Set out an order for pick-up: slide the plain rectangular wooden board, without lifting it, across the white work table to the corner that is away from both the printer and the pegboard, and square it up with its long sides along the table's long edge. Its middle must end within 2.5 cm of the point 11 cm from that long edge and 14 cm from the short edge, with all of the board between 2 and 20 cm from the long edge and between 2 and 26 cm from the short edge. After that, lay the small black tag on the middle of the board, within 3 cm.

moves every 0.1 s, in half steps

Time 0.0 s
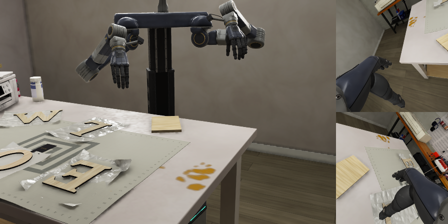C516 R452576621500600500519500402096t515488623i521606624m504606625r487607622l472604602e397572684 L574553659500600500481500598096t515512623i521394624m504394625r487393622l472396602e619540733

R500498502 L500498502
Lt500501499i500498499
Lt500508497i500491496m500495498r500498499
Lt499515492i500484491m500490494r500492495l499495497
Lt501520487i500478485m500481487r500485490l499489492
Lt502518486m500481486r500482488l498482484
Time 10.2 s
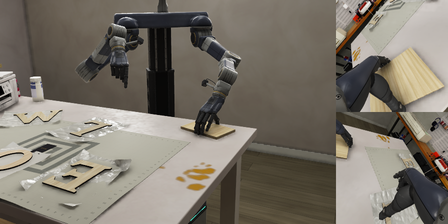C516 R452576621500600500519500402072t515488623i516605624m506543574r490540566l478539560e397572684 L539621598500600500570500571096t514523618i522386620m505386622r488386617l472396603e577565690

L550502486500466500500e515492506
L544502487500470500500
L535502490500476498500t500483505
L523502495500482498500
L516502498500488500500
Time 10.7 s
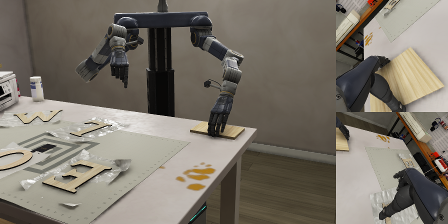C516 R452576621500600500519500402072t515488623i516605624m506543574r490540566l478539560e397572684 L550621594500600500549500587096t515523618i522386620m505386622r488386618l472396603e580564691

L510504501500494500500
hold
L504502502
hold
R500498500t500504501i499496501 Lt502486505i499510504m500505501r500504502
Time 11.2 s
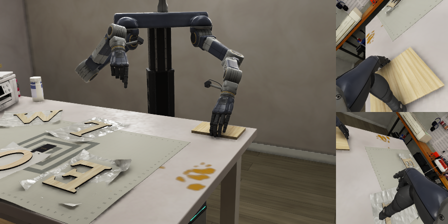C516 R452576621500600500519500402072t515488623i516605624m506543574r490540566l478539560e397572684 L551621593500600500547500588096t516523618i521386620m504386622r488386618l472396603e580564691

R495500495498498502500t500512501i499489501 Lt498496502i500503502m500502501r500501501
R485502488495494505500t500511501i500489501 Lt499501499i500499499m500499499r500499499l500499500
R471504474493490509500t500512500i500487496 Lt498502498i500499498m500498498r500498498l500498499
R459506460490486515500t500510494i500487489 Lt500503498i500495497m500497498r500497497l500496497
R444510449488480519500t500512487i501487484 Lt500504498i500496497m500495497r500495497
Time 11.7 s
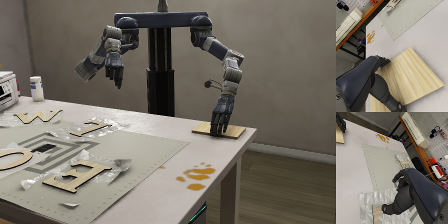C516 R444577613492599494528497404043t515506622i515584618m506543574r490540566l478539560e396572686 L551621593500600500546501589096t516526616i521383619m504383620r488384616l472395602e581564691

R435512439483478520500t500511484i500496492 Lt498509493i500488490m500489492r500491494l499486489
R432512435483476522500t499505491i500498494e482494514 Lt498510490i500484483m500490491r500488491l498482484
R431512437483476524500t500502498i500498498e485492510 Lt498507493i500487486m500490491r500490491
R429512437481476524500t500505501i501492496m500500498r500501498l501500498e489494509 L501488504t500503495i500495493r500493494
R430514435481476522500t500501499i500499500m501500500r500501500l501500499e493496505 L503474506t501501499i500500501
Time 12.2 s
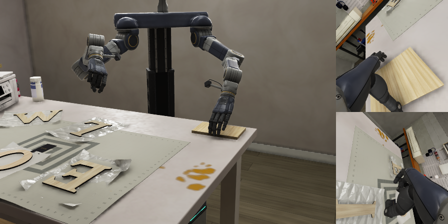C516 R426580596476594478548492413031t515514611i516578609m506543574r490540565l478539560e391570689 L551621593500600500546500589096t514536607i521368604m504371609r488371606l471380589e581564691

R430514435483476522500t500506498i500496500m500500499r500500499l501500498e496494499 L511452509l499496496
R431514437483476522500t500498497i499504500m500500501r500500501l500500501e499492496 L522436517i500501502
R431512437483474524500 L541424529l499496495
R429512437481474524500m500500501r500500501l500500501 L557420542
R431512437481476524500i500501500 L570426549e557474540
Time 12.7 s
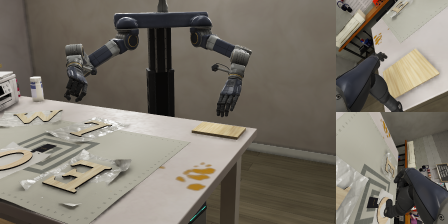C516 R405584577465583457569492428032t515515608i516579609m506543574r490540566l479539560e391568688 L559604599500600500546500589096t515537606i521370607m504370609r488369605l469375584e592558697

R431514437483476522500 L578436554e557476545
R435512437483476522500 L583446557e552484551
R439512442483478520500 L585452559e546488550
R448510451486480518500 L587458559e540492549
R460506463488484515500 L589462560e536490549
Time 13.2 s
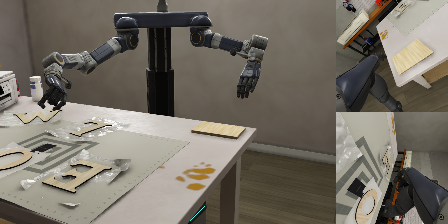C516 R387588560461569439583498444032t515514608i516579609m506543574r490540566l479539560e397562679 L582590613500600499546500589096t515537606i521370607m504370609r488369605l469375583e607554711

R475502477493490509500 L587466559e532488548
R487500488495494505500 L582470557
R496500498 L568476549
L554482539
R500498502500500502500 L535488527
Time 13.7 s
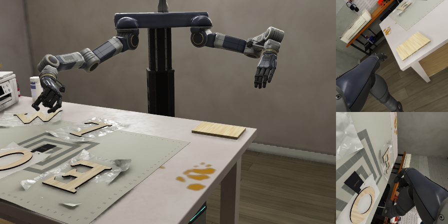C516 R383588556461564434586500448032t515514608i516579609m506543574r490540566l479539560e401558675 L603582627500600500546500589096t515537606i521370607m504370609r488369605l469375583e614552723

L522494517
L509496507
hold
hold
hold
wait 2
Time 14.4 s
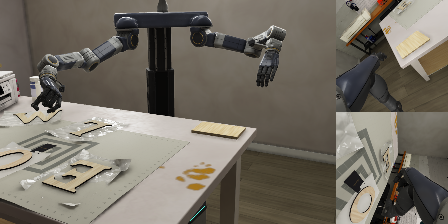C516 R382589556460564434586500448032t515514608i516579609m506543574r490540566l479539560e401558674 L605582628500600500546500589096t515537606i521370607m504370609r488369605l469375583e614552724

R501498506
R503496508 L498500502
hold
hold
hold
hold
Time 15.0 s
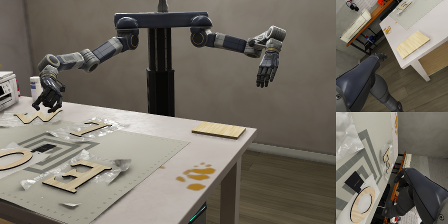C516 R383588556460564434586500448032t515514608i516579609m506543574r490540566l479539560e400559675 L605582628500600500546500589096t515537606i521370607m504370609r488369605l469375583e614552724

R501500504 L499502504
R501508504e504508497 L499510504e500508498
R499522504e504522497 L500524502e501522496
R501538504e504536497 L500538502e499536496
R502548502e506540497 L500548502e499544496
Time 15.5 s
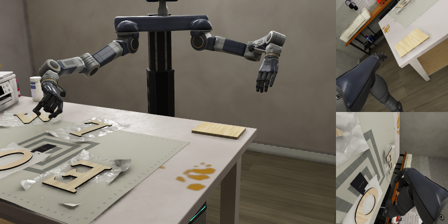C516 R383595557460564434586500448032t515514608i516579609m506543574r490540566l479539560e400564675 L605588628500600500546500589096t515537606i521370607m504370609r488369605l469375583e614557724

R500544502e505538495 L500544502e499542496
R499540504e504540497 L502542502e499542496
R499538504e504538497 L499538504e499540496
R501540504e504538497 L499540504e499542496
R501538504e504538497 L500540502e499540496
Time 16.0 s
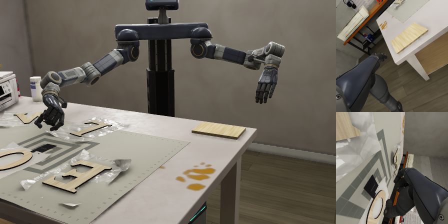C516 R383607557460564434586500448032t515514608i516579609m506543574r490540566l479539560e401575675 L605601628500600500546500589096t515537606i521370607m504370609r488369605l469375583e614569724

R501536504e502536496 L500536502e499538494
R501534504e502536496 L500534502e499538494
R499536504e504536497 L500538502e499538496
R499536504e504534497 L500536502e499536496
R502528502e502530496 L500528502e499532496
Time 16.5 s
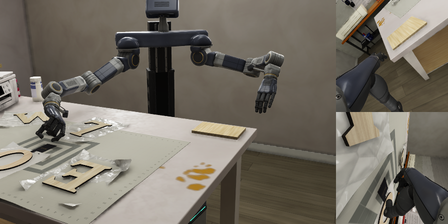C516 R383617557460564434586500448032t515514608i516579609m506543574r490540566l479539560e401586675 L605611628500600500546500589096t515537606i521370607m504370609r488369605l469375583e614579724

R502512502e501522496 L500514502e499522494
hold
R499496504
L499498504
hold
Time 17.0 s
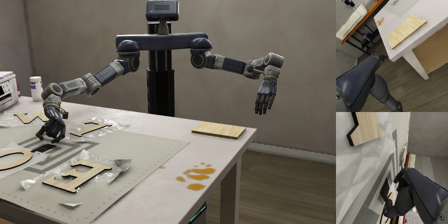C516 R383618557460564434586500448032t515514608i516579609m506543574r490540566l479539560e400589675 L605612628500600500546500589096t515537606i521370607m504370609r488369605l469375583e614582724

hold
R502504502
R502508500
R500514500
R500520502
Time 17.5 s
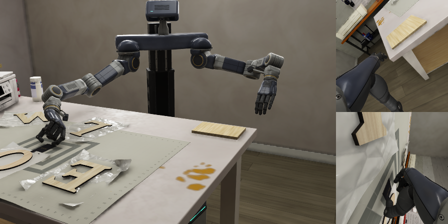C516 R383621556460564434586500448032t515514608i516579609m506543574r490540566l479539560e401589674 L605612628500600500546500589096t515537606i521370607m504370609r488369605l469375583e614582724

R502522502
R502518502t500501500i500499499
R502510502t501505499i501495499
R499508504
R500508502
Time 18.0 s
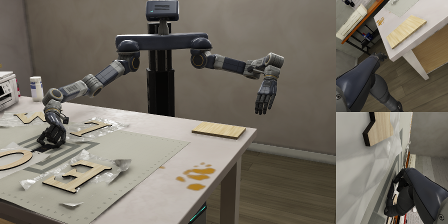C516 R383623556460564434586500448028t515517607i516578608m506543574r490540566l479539560e403590674 L605612628500600500546500589096t515537606i521370607m504370609r488369605l469375583e614582724

Rt501504499
Rt502505500i501495500
Ri501495500
R497504506t501500500i500498500
R495498505t501503499i501496499m500500498r500500498l500500498
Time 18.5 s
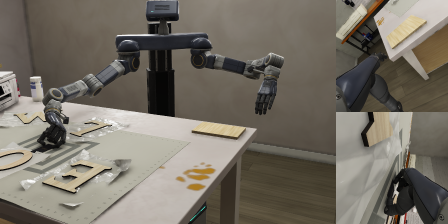C516 R383623555460564434586500449026t516519607i516576608m506543574r490540566l479539560e403589674 L605612628500600500546500589096t515537606i521370607m504370609r488369605l469375583e614582724

R495492505i501495498m500500497r500500497l501500497
R497484506500500500500m500500497
R499476504t500504499m500500497r500500497l501501497
R501474504m500500497r500500497
R501482504m500500497l500500498
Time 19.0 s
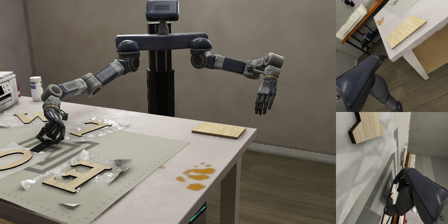C516 R383619556461564434586500449026t516519607i516576608m506544569r490540561l479540555e402588674 L605612628500600500546500589096t515537606i521370607m504370609r488369605l469375583e614582724

Rm500500497r500500497l500500498
R502498502
R502498502m500500497r500501498l500501498
hold
R503494504
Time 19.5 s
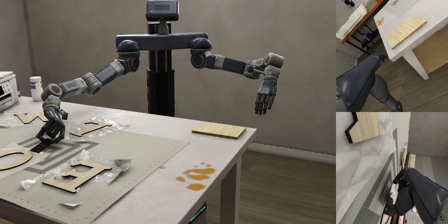C516 R383619556461564434586500449026t516519607i516575608m506544566r490541558l478540553e402588674 L605612628500600500546500589096t515537606i521370607m504370609r488369605l469375583e614582724

R507490505m500501499r500501499l500501499
R519488508
R533484512
R550482516
R566484520e485522520
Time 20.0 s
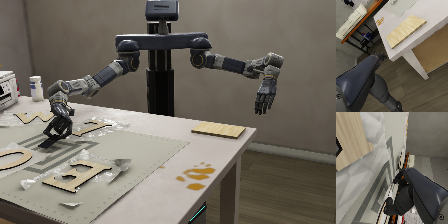C516 R390615557460564434586500449026t516519607i516575608m506545565r490542558l478541552e399592677 L605612628500600500546500589096t515537606i521370607m504370609r488369605l469375583e614582724

R582486524e485520520
R595486528
R603488529
R605488527500498498500
R605490529
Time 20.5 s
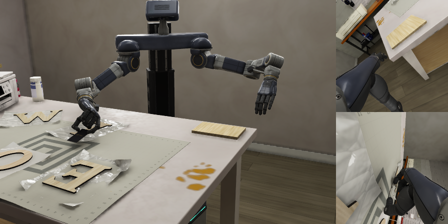C516 R418612564461564434586500449026t516519607i516575608m506545565r490542558l478541552e397598682 L605612628500600500546500589096t515537606i521370607m504370609r488369605l469375583e614582724

R605490529e513506492
R605492529e518504488
R605492529e524504483
R605496529e531506480
R605496527e537504476
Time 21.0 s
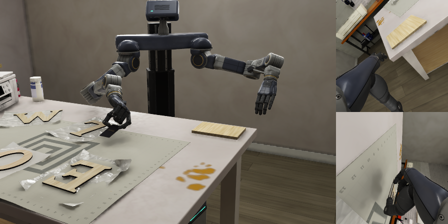C516 R447610571461564434586500449026t516519607i516575608m506545565r490542558l478541552e402600679 L605612628500600500546500589096t515537606i521370607m504370609r488369605l469375583e614582724

R605496527e541502475
R605498529
R605498529
R603496529
R603498529
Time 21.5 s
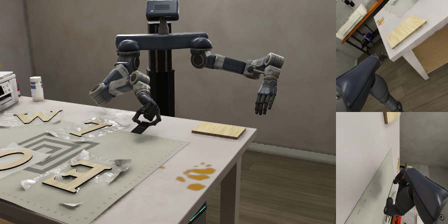C516 R476610578461565434586500449026t516519607i516575608m506545565r490542558l478541552e415600671 L605612628500600500546500589096t515537606i521370607m504370609r488369605l469375583e614582724

R603500529500498500500e560490473
R603500529e564486474
R603500529e571488477
R605502529e577490482
R603502529e581486484
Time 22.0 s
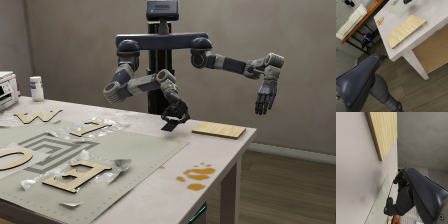C516 R506611585462565434587500450026t516519607i516575608m506545565r490542558l478541552e433598665 L605612628500600500546500589096t515537606i521370607m504370609r488369605l469375583e614582724

R603504529e582486490
R603504529e583484494
R601506529498498500500
R597508528 L498498502
R590510525
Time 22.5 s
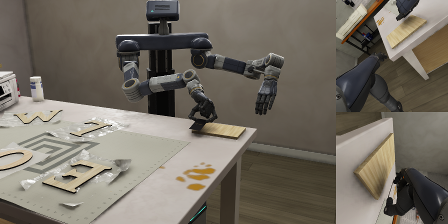C516 R534613592462564434587500450026t516519607i516575608m506545565r490542558l478541552e456594664 L605612628500600500546500589096t515537606i521370607m504370609r488369605l469375583e614582724

R582510524
R570512521
R558512517
R543514513
R531516510
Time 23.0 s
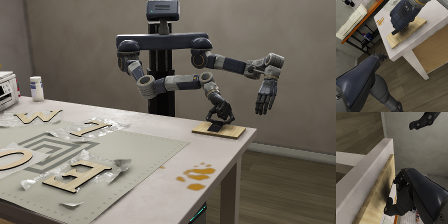C516 R551617596462564433587500450026t516519607i516575608m506545565r490542558l478541552e473591668 L605612628500600500546500589096t515537606i521370607m504370609r488369605l469375583e614582724

R519514508
R509510505
R502512502
R498516502
R498512504t500502500i500498500r500501500
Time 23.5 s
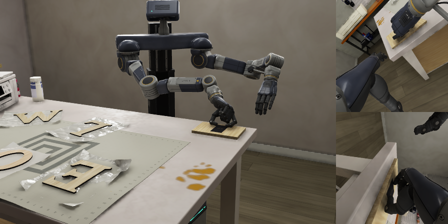C516 R553620597462564433587500450021t516522606i517571606m506545565r490542558l478541552e476592670 L605612628500600500546500589096t515537606i521370607m504370609r488369605l469375583e614582724

Rt501502500
R498506502
Rt501502500i500497500
R496506501t501502500i500497500
R496502501t501501500i500498500m500500501l500500501
R496498501t500496502i499503502m500499505r500498503l500500502
R496496503t499491503i499508503m500498508r500497504l501498505
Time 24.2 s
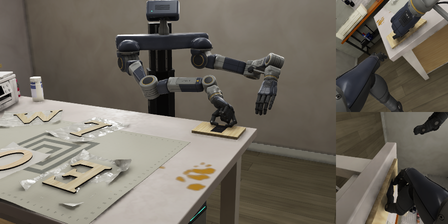C516 R553620597462564433587500451018t516525606i517570607m506544566r490542558l478541553e476592670 L605612628500600500546500589096t515537606i521370607m504370609r488369605l469375583e614582724

Ri499509502m500499508r500498507l500499503
R496492501t500491501i499508501e501488496
R496482501t501496500i500504499l500500502
R493462505t500494506i499509510r500500502
R491442511t500491514i500509516
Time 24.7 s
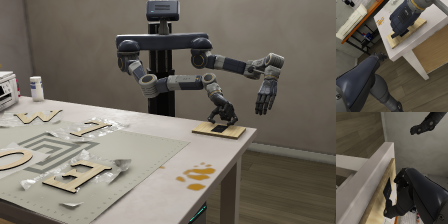C516 R553616597462564433587500450034t516513609i515582611m506543574r490540565l478540557e475589668 L605612628500600500546500589096t515537606i521370607m504370609r488369605l469375583e614582724

R481426520t499490515i500507514l500500501
R472422533t500493509l500500501
R467436538t501496504i500502502
R472460533t502498501l501499501
R481480522
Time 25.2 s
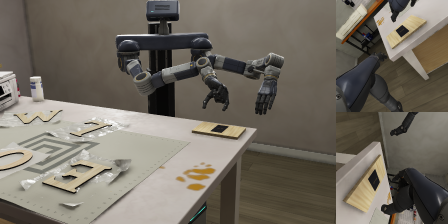C516 R547600604462564433587500451049t516503624i515591625m506543574r490540566l478540559e469586665 L605612628500600500546500589096t515537606i521370607m504370609r488369605l469375583e614582724

Rt499499500
hold
hold
hold
hold
R496498501
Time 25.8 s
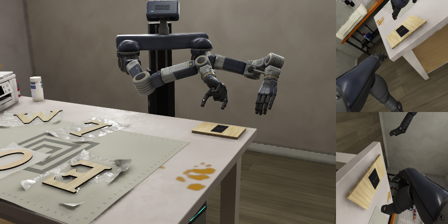C516 R546599606462564433587500451051t515501625i515592626m506543574r490540566l479539559e469586665 L605612628500600500546500589096t515537606i521370607m504370609r488369605l469375583e614582724

R494498499
hold
hold
hold
hold
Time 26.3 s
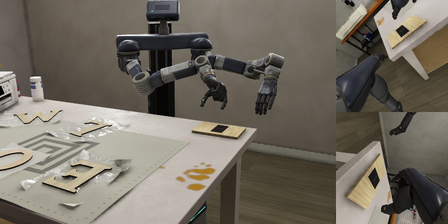C516 R546599605462564433587500450051t515501625i515592626m506543574r490540566l479539559e469586665 L605612628500600500546500589096t515537606i521370607m504370609r488369605l469375583e614582724

hold
hold
hold
hold
hold
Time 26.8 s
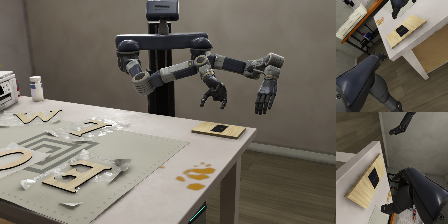C516 R546599605462564433587500451051t515501625i515592626m506543574r490540566l479539559e469586665 L605612628500600500546500589096t515537606i521370607m504370609r488369605l469375583e614582724

done
